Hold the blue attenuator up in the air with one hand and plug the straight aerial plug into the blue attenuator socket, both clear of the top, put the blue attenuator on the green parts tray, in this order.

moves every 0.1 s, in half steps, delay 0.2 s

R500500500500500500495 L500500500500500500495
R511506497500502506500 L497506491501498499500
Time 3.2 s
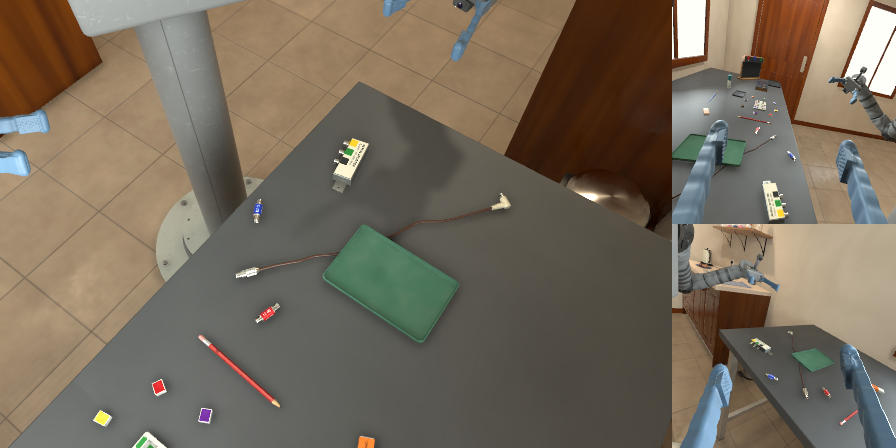C559 R399645370597513521524458413124e313687419 L534643426434510425425493565124e535674537

R528518492501502513485 L493518479506496497485
R553532485501504524500 L485534459510492493500
R575548477501506535477 L478550440516488490489
R589558471501508541500 L473560429520484486500
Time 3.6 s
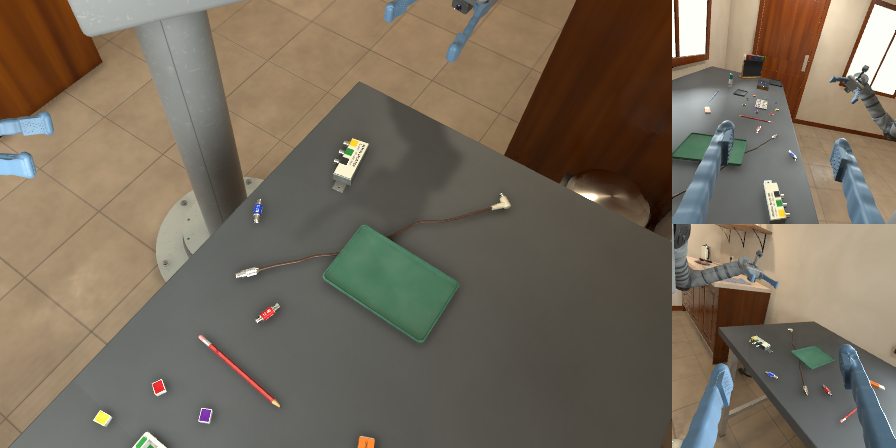C559 R401646369597516520525459412113e313686418 L534644425435511425424492564109e535674537

R598564469501510547489e515464415 L471566422521482485491
R601564469501510547500e528462406 L470568420521482485500
R602564467501510550490e541460399 L471570419521482485490
R602566467501512550500e554458395 L470570418521480485500
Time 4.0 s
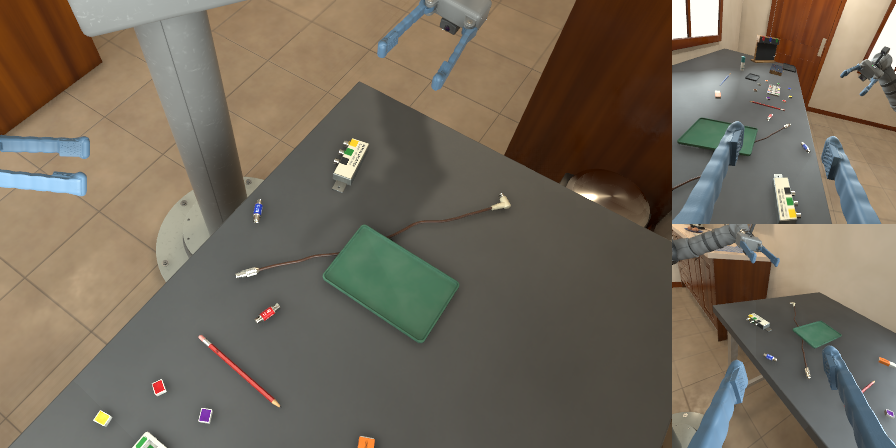C559 R415655365592536518531466411088e313682409 L530653414442523422419491558091e537673535

R602566467501512550490e568456392 L470570418521480485491
R602566467501512550500e582456395 L471568419521480485500
R602564467501510550490e596456398 L471568419521482485491
R601564469499510551500e609454402 L473570420521480485500e540486435
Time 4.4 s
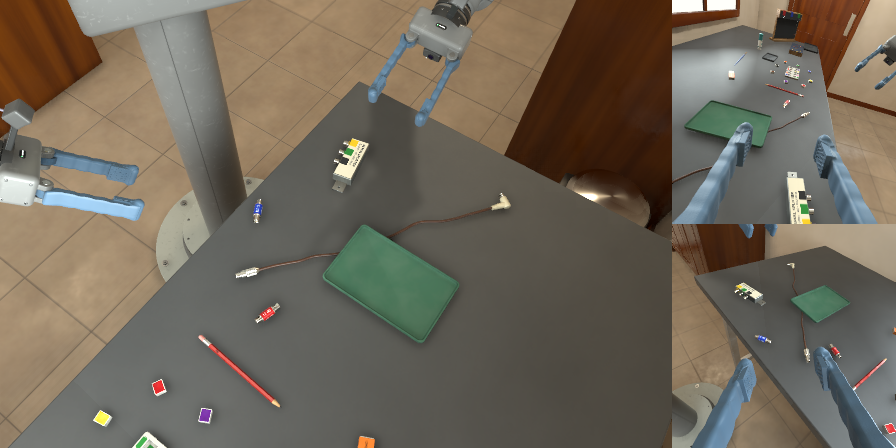C559 R430665361580558514534475409068e321676393 L525664401451536420413492549072e542670531

R601566469499510551491 L473570420521480485492
R599566470498510549500 L471570422521480485500
R599568470498510549491 L473572423521482485495
R597570470499510548500 L474576425521482485500
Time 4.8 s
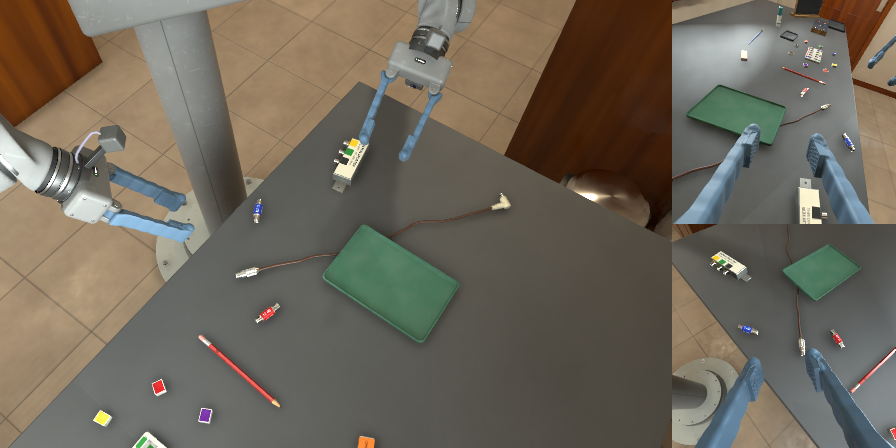C559 R446675356563577512535485408049e336669378 L521675389462549421409493540055e548668522

R595574471501510550500e636432442 L477580428521482485500
R582576478499510545500e622430453 L481578438520482486500
R562578484500508540500e601438466 L486574452516484487500
R541572491498508530500 L492564466513488490500
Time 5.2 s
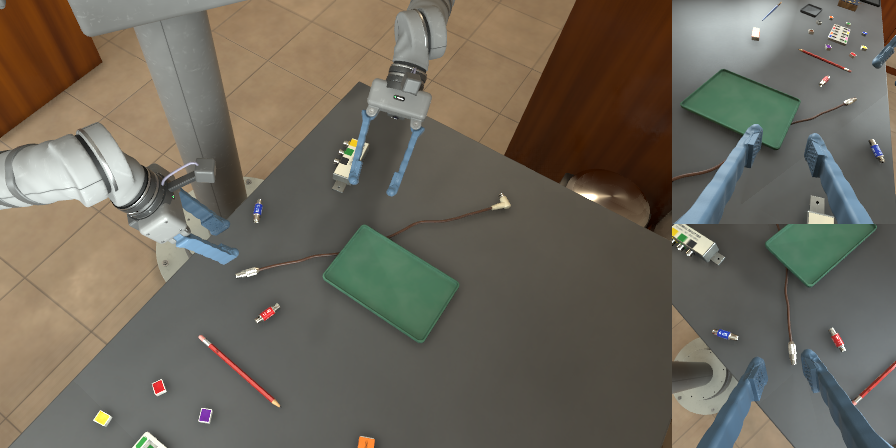C559 R460686351542590510534495406040e356660367 L517686378473560424405496531050e551670507

R524562496498506521497 L495550477510492493500
R513544499498504513500 L496534484
R506526500498502507500
L499510496501498499500
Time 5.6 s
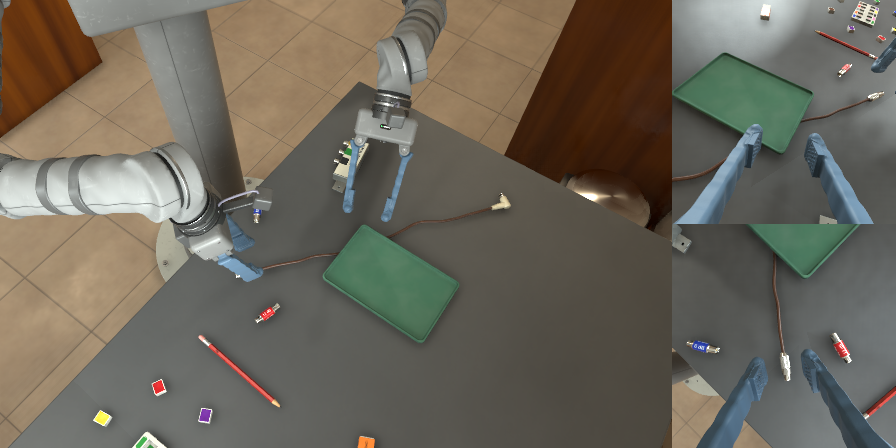C559 R467696350527596508531500405040e370653363 L515696372481566427403499525050e548675498

hold
hold
hold
hold
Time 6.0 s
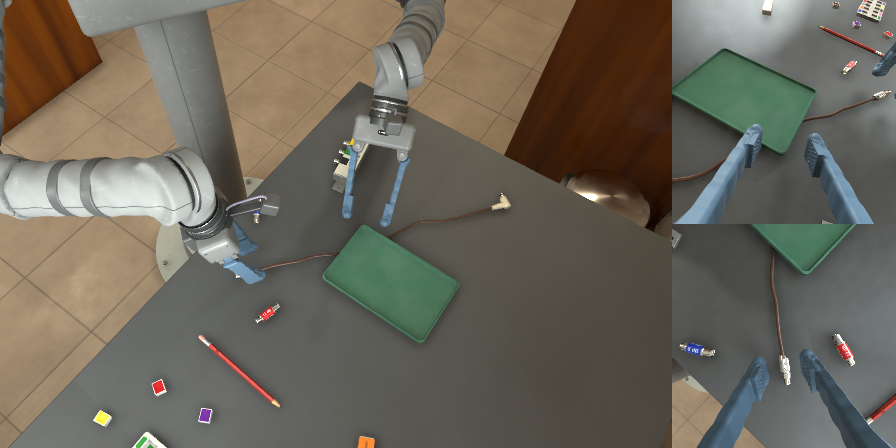C559 R468699350525597508530500405037e372653363 L515698371482567428403500524050e548676496

hold
L503518494
L509532489
L512538478
L514530472
L515516463
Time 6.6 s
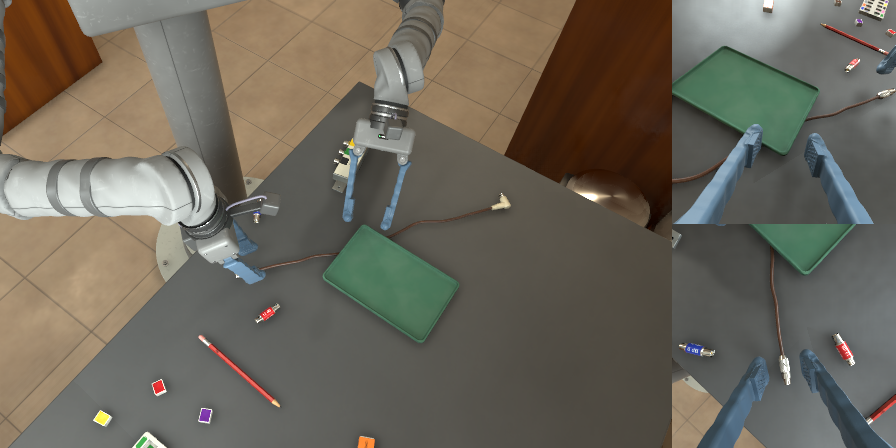C559 R468699350525597508530500405037e372653363 L516700370482567428403500524050e547677496

L517508461
L519502456
L517502458
L516500459
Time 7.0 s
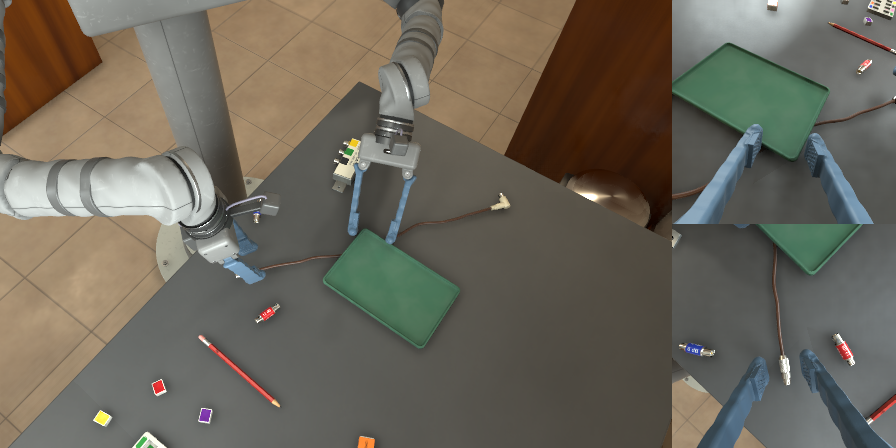C559 R468699350525597508530500405037e372653363 L518703365482567428403500524050e546678493

L513500465
L510500476
L506500486
hold
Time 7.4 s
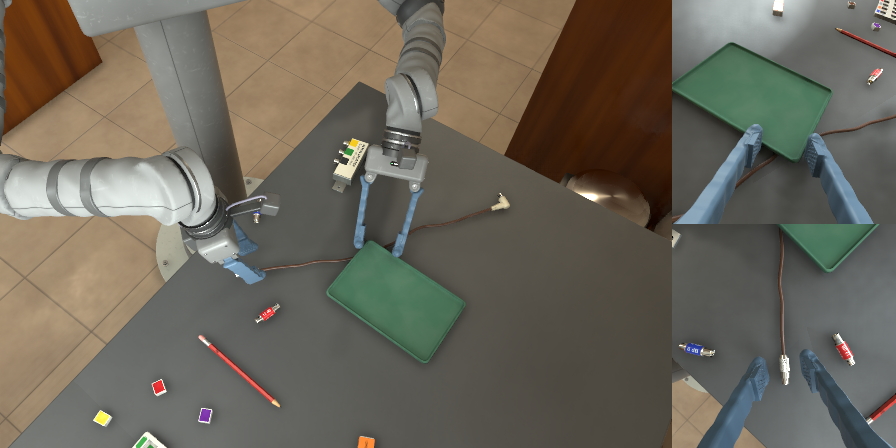C559 R468699350525597508530500405037e372653363 L521703359482567428403500524050e545678487

hold
hold
L501508510
L501514521
L493516532e495508532
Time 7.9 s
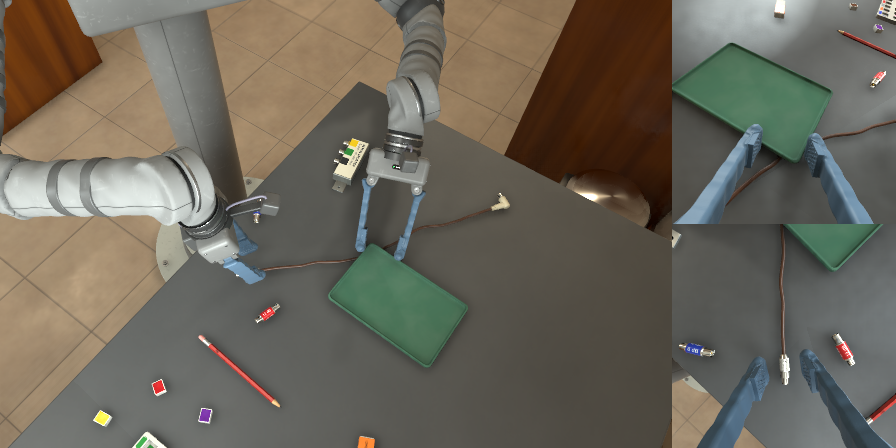C559 R468699350525597508530500405037e372653363 L521703358482567428403500524050e545678486

L483510539e494508537
L471504551
L464502563
L458502572
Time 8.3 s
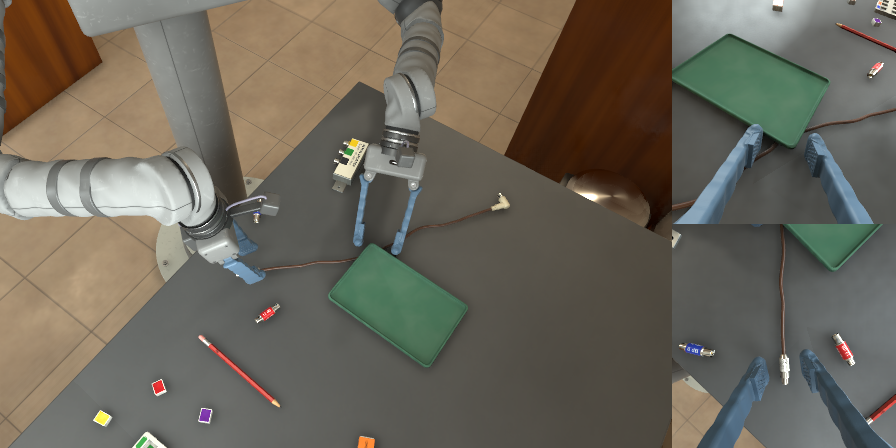C559 R468699350525597508530500405037e372653363 L520705363482567428403500524050e545679490

L458502572
L465502559
L475502544
L486502525
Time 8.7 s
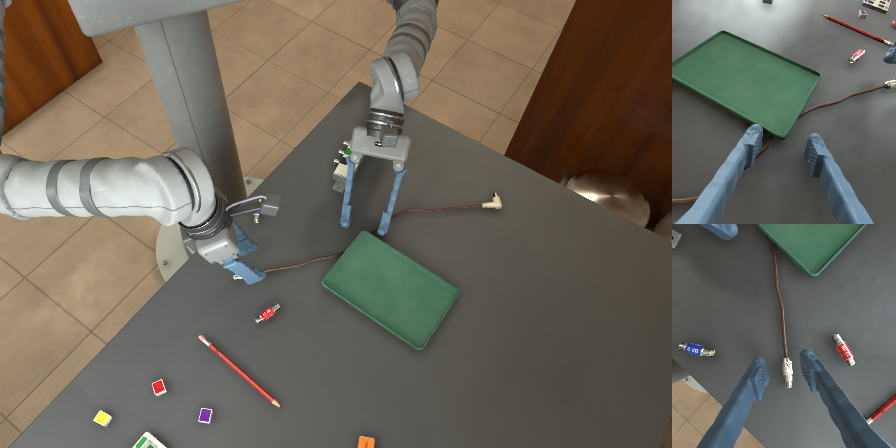C559 R468699350525597508530500405037e372653363 L514705373483566427403500523050e544680498

hold
hold
hold
hold
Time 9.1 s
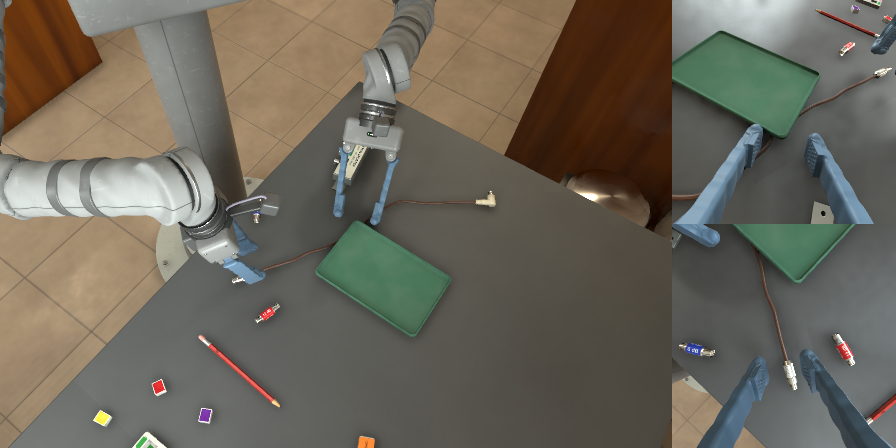C559 R468699350525597508530500405037e372653363 L512705377483567427403500523050e544679503

hold
L504494484
L509490469
L515488455501502499500
L519490451
L526494447
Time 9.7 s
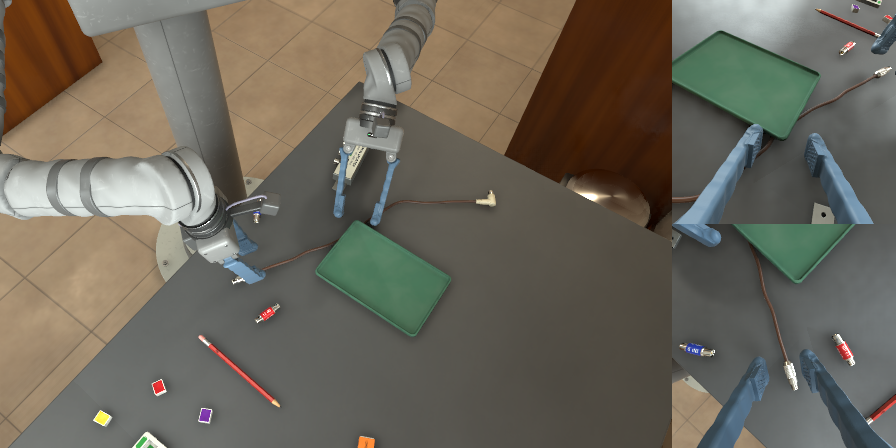C559 R468699350525597508530500405037e372653363 L512705375482567428403500524050e545679501

L530498442500500500500
L533500442
L532500447
L522500462
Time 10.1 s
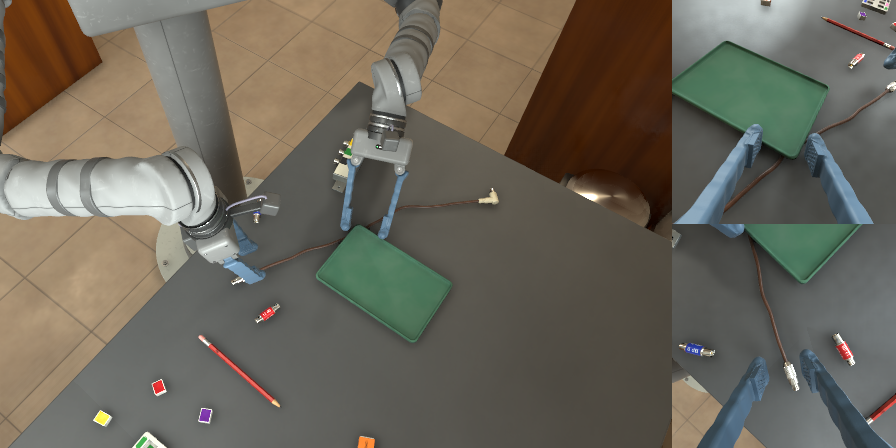C559 R468699350525597508530500405037e372653363 L515704368482568428403500525050e545679494

L514498478
hold
hold
hold
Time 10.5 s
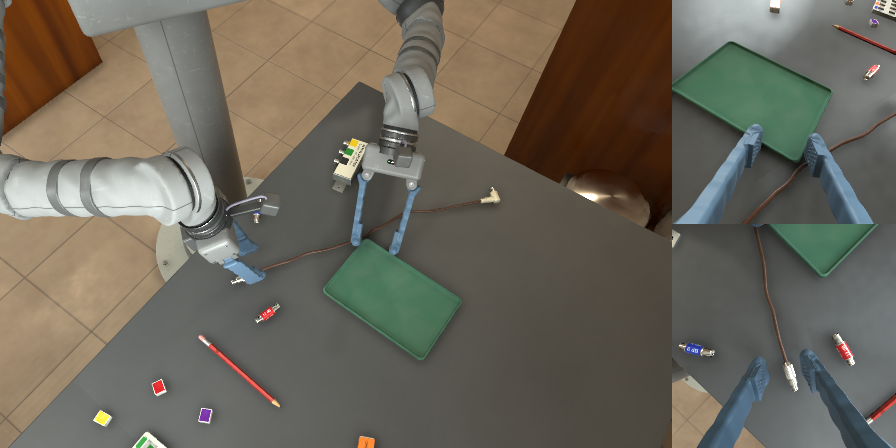C559 R468699350525597508530500405037e372653363 L519704361482568429403500525050e545678488

hold
R500500500500498500500 L490484513504498499500
R499500499500496500500 L476470524510496499497
R497502497500494503500 L443462536517492497500
R496502496500492503500 L412466541524490496494
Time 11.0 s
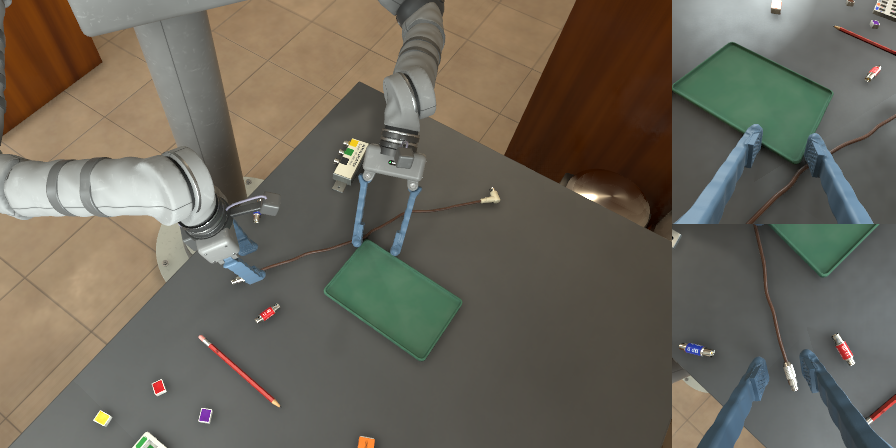C559 R468699350525597508530500405037e372653363 L519703361482568429403500524050e546678487

R496502496500492503500 L385474542528488495500e514470425
R496502499499492501500 L372482541530488496491e534430400
R496502499499492501500 L368488539533488496500e547390376
R496502499499492501500 L371494542533488496500e540370358
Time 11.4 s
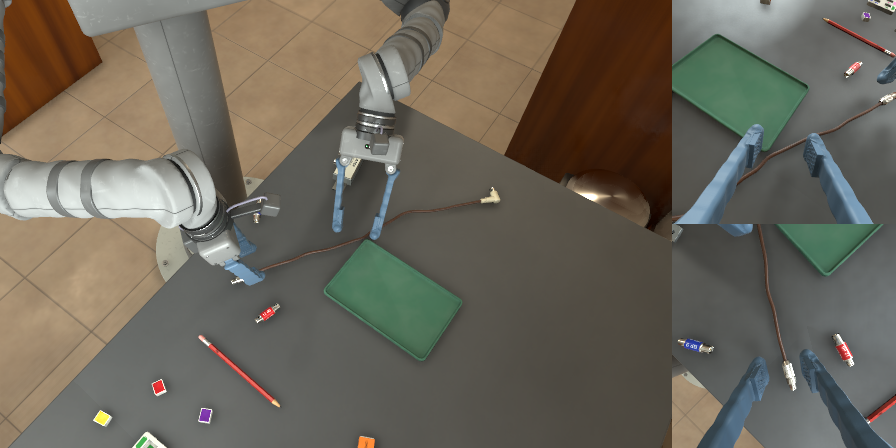C559 R467699349523597509534500406037e372652363 L508698366486575435402499520044e547675482

R496502496500490503500 L372498544534486495500e513376345
R496502496500490503500 L374500545534486495497e482398344
R496502496 L384504541531488495500e462424358
R496502496499494501500 L398508536527492496500e451448381
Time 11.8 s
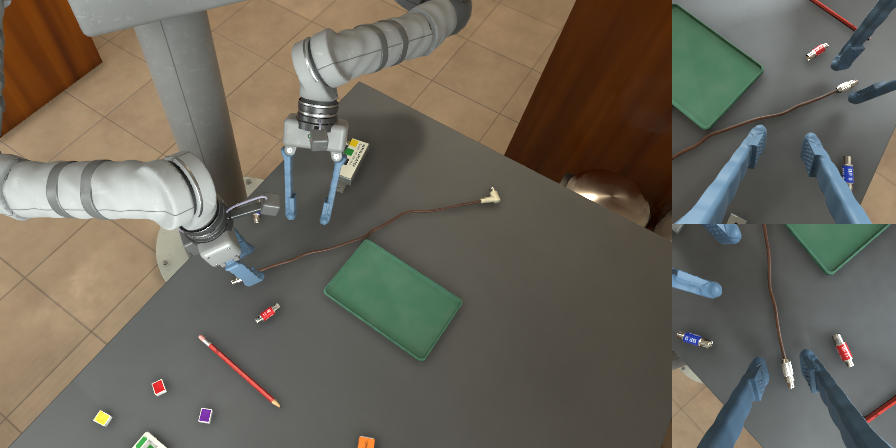C559 R467699349522597509538500407037e372651362 L488696372492584447401499513041e553659462

R497500497499494501500 L420514527520494497500e454468413
R499500499 L442516520513496499500e464482440
L464514512
hold
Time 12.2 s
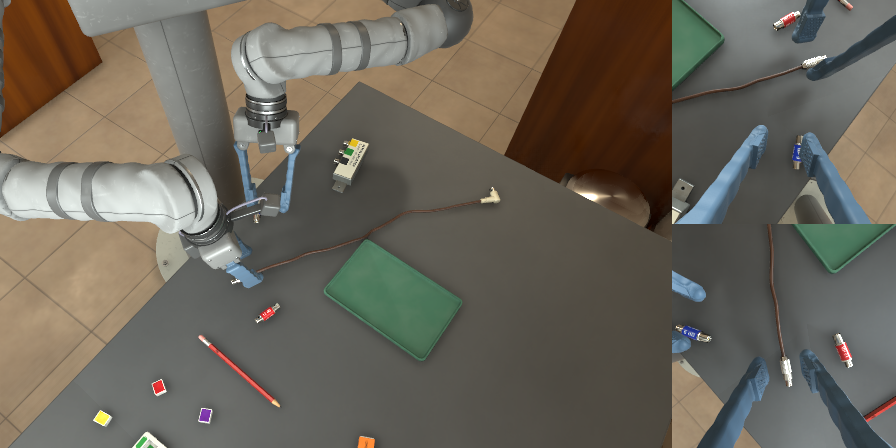C559 R466700349521597510542500409037e373650362 L471697378497591459400500507038e547650443

L491504503503500500500
hold
hold
hold
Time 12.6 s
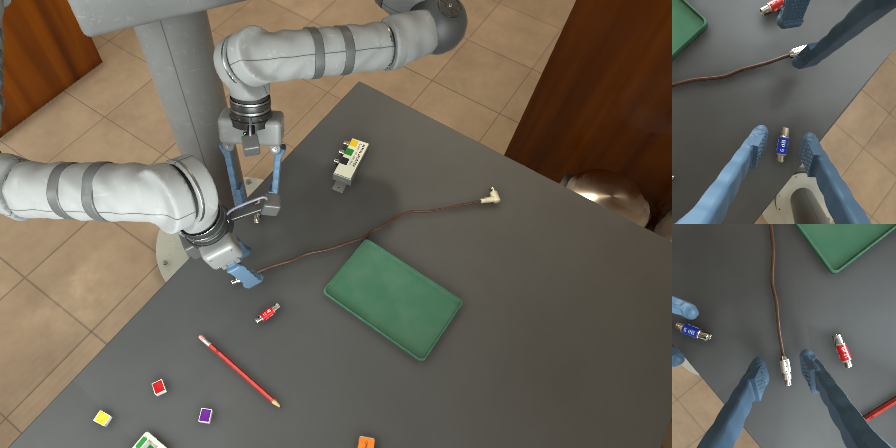C559 R466700348520597510543500410037e373650362 L467699379498592462400500506038e544649438

R500510500500498500491 L500508500500502500483
R500520500 L499518501
R500530500 L500530503e503508509
R500536500500498500500 L500536503e504504507
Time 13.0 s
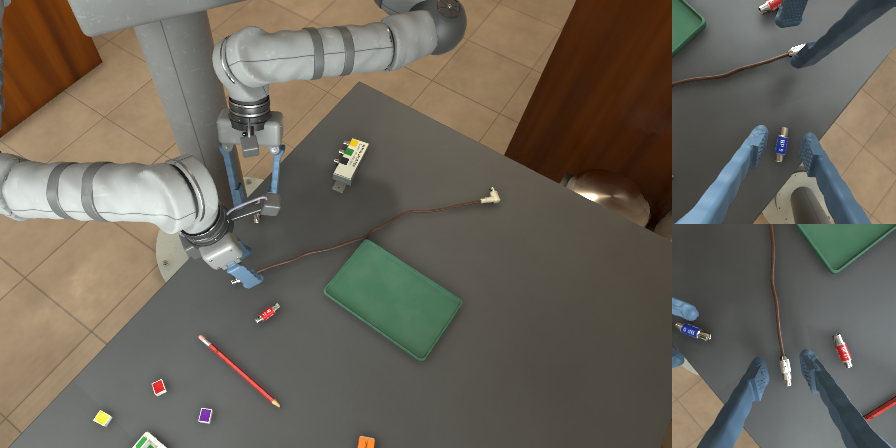C559 R466700348520597510543500410037e373650362 L467700379498593463400500506038e544648438

R500534500 L501534501e504502504
R499530501 L500530500e503500503
R500522500 L501522499e503500503
R500516500 L500516500
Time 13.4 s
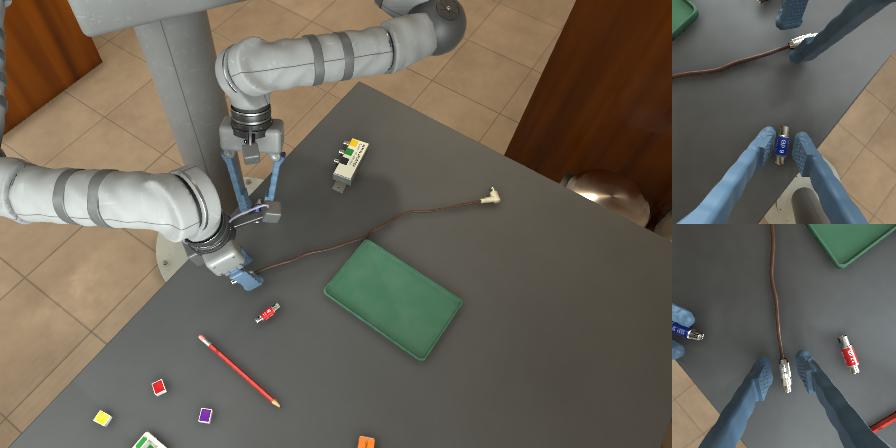C559 R466705349520597510544500410028e373652363 L467705380498593463400500507021e544650439

hold
L500506500
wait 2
R500506500500500500490 L500506500500500500490
R500506500500500500490 L500506500500500500490
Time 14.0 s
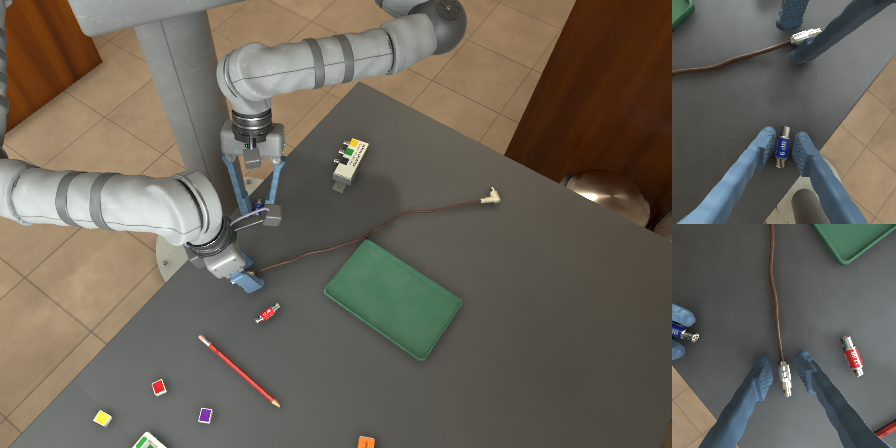C559 R466707348520597510544500410028e373653364 L467707380498593462400500507021e544649439

R500506500500500500490 L500506500500500500490
hold
R500506500501500499477 L500504500501500501487
R500504500
hold
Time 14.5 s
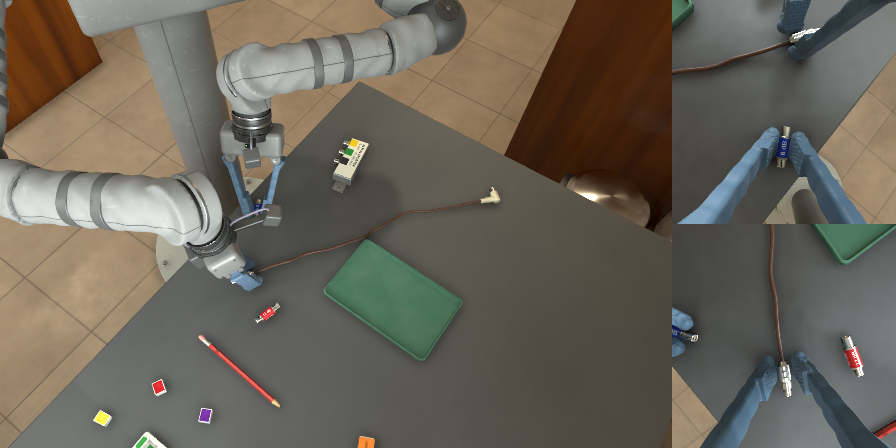C559 R466707348520598510544500410018e373654364 L466707380498592462400500507013e544650439

R500504500500500500500
hold
hold
hold
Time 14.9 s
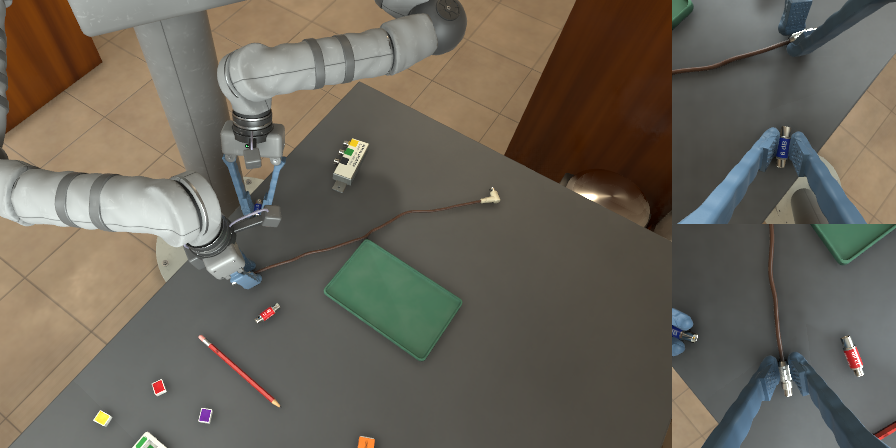C559 R466707348520597510544500410011e373654364 L466707380497593462400500507012e544650439

hold
R500478500503504500500 L500486500e503478492
R501452501506510500500 L501468499500496500500e507456485
R509422497511518497500 L501440499500494503500e512426478
R516408493517528497500 L503422494499488504500e512418478
R527416488523536495500 L509418486498482507500
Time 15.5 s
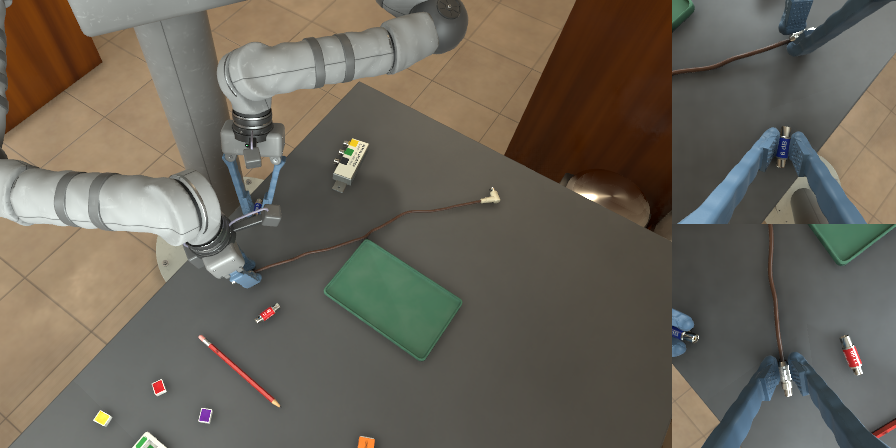C559 R466705348521597511542501409011e373653363 L467706380497593462400500507012e545648439

R537434483526542495500 L513428473497476511500
R544454482527544496500 L519442465496472513500
R547468479527544496500 L523456458496468513500
R550474477527546496500 L526468455496468513500e504486501
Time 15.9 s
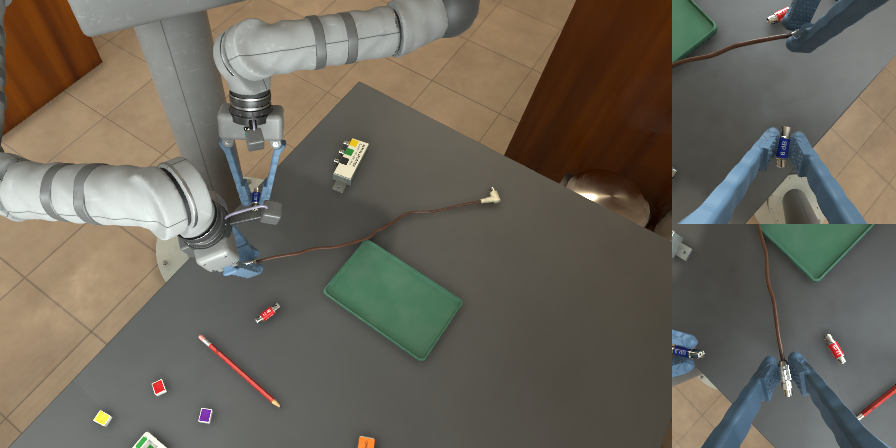C559 R469693347525595516527509404011e375648362 L467694378497592461400496499012e546637436

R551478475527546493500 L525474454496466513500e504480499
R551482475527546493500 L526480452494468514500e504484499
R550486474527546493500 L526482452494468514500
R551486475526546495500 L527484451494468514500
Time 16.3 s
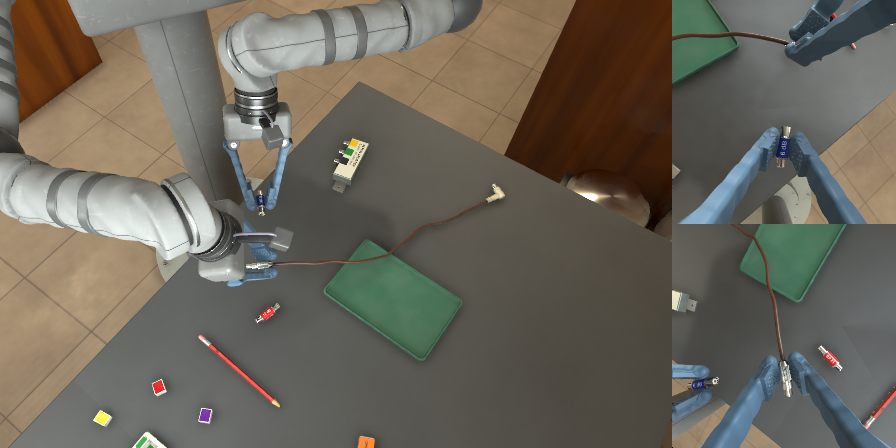C559 R476688344531592524504524403011e382647362 L471688371498591459402489482012e547635436

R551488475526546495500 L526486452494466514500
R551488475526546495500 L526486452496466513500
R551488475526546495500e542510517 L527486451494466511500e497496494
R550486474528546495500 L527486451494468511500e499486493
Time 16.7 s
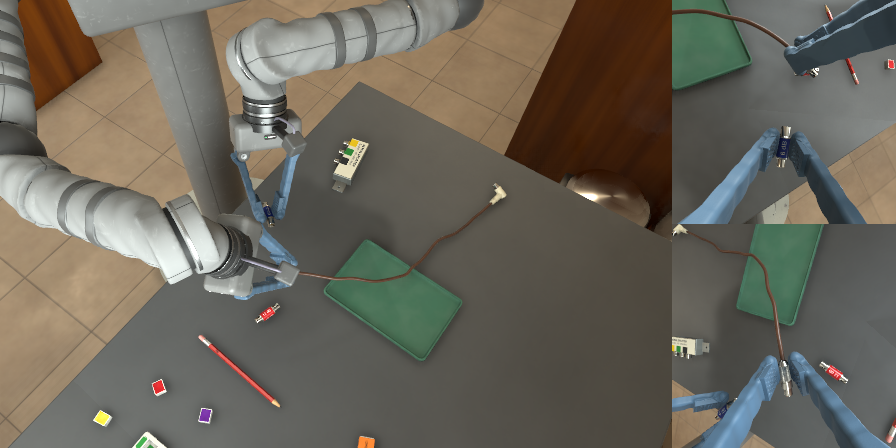C559 R484686340540587528482537409011e389648364 L475686364498590456408482466012e547634436

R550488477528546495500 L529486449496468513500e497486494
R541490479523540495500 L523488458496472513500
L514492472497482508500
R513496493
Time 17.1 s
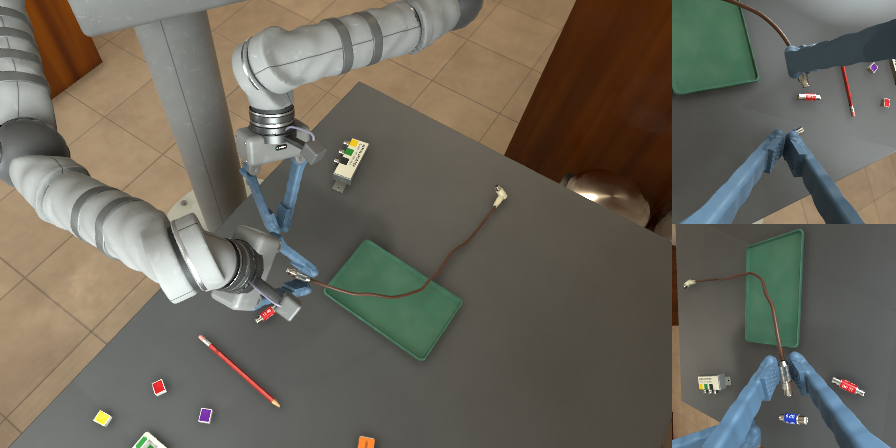C559 R492684336549582530463551422011e396649367 L479683357500589454416475451000e547633435

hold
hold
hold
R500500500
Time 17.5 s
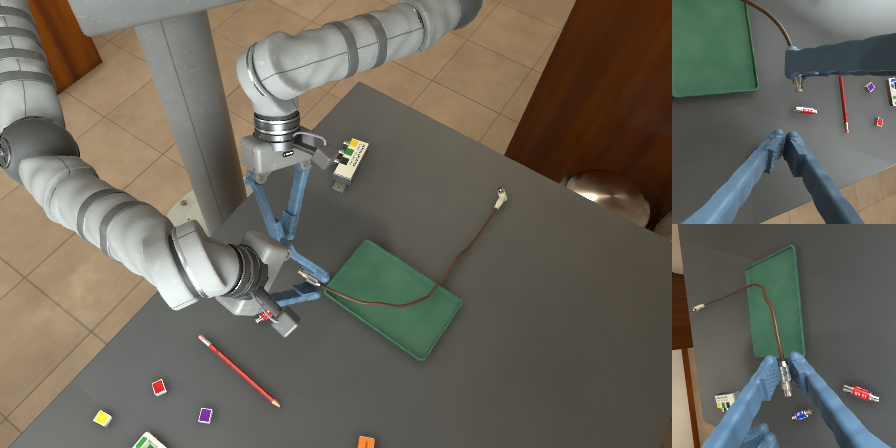C559 R495683334554579529455556430011e397650368 L481682353501588453421471445000e546633435

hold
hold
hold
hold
